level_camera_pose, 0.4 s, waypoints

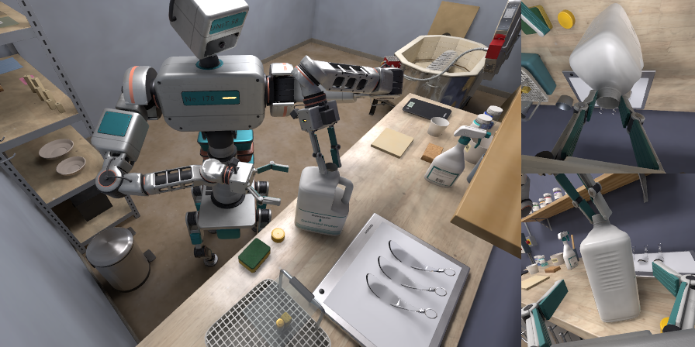R 77 668 624, 97 0 -24, -24 0 -97, 144. L 202 551 598, 27 85 -45, 86 0 52, 42. Camera 824, 0 70 71, 100 1 0
R519667406597500476476500403144 L550638399527585455586500552042

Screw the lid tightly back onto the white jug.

R534667402597501477477499403144 L550636401528585454586500552080
